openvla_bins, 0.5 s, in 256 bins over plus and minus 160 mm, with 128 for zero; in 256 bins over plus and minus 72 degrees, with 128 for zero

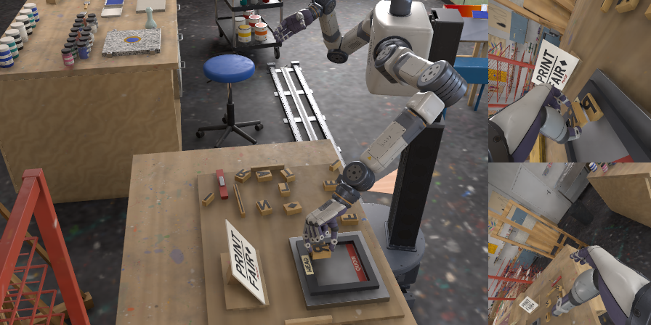R 173 -504 1952, -26 68 -69, -88 12 45, 96, tips 15 -12 123, 21 106 124, 4 106 125, -13 107 122, -28 104 102. L 209 233 1402, 4 99 15, 100 -5 8, 30, tips 15 -15 125, 15 -75 125, 6 -45 63, -10 -43 56, -22 -42 51. Base. Camera 1092, -2 -81 -58

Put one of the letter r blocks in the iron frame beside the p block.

128 128 128 128 128 128 255 128 128 128 128 128 128 128 128 128 128 128 128 128 128 128 128 139 138 127 128 129 39 128 128 128 128 128 128 128 128 128 128 128 128 128 128 128 128 128 128
